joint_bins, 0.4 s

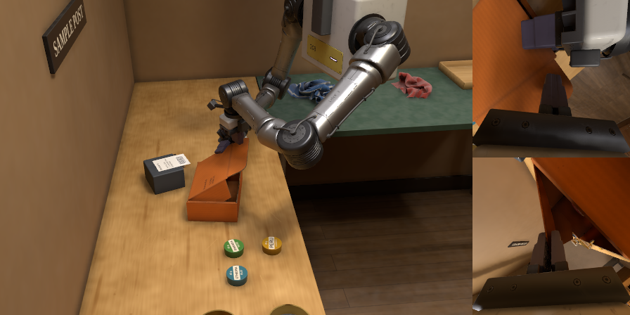R joints -1 27 -41 115 -7 -29 -33, 425 -64 129, 78 52 -35, -52 25 -82, 6. L joints 58 18 -82 109 -113 90 12, 383 -21 191, -10 -13 -99, -96 -25 13, 0. Torso joints 470. Base. Camera 936 1308 985, -33 -79 -51, -92 39 -2

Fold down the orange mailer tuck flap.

128 128 129 128 127 127 128 0 115 138 107 144 67 112 144 1 128 128 128 128
